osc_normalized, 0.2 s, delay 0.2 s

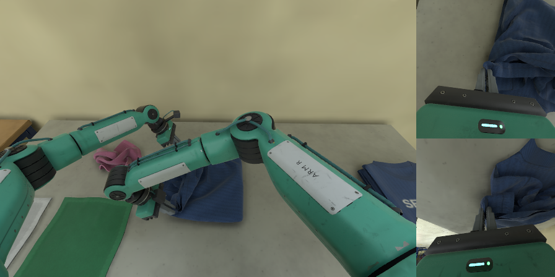R 400 127 856, 0 -53 -85, 100 0 0, 6. L 688 121 857, -1 -53 -85, -100 1 0, 4. Base. Head 0 46. Camera 137 2 1476, 69 0 -72, 0 -100 0

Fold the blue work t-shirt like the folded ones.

[0.007, 0.008, -0.003, 0.000, 0.000, 0.000, 0.92, -0.018, 0.008, -0.001, 0.000, 0.000, 0.000, 0.96, 0.000, 0.000, 0.000, 0.000, 0.000]
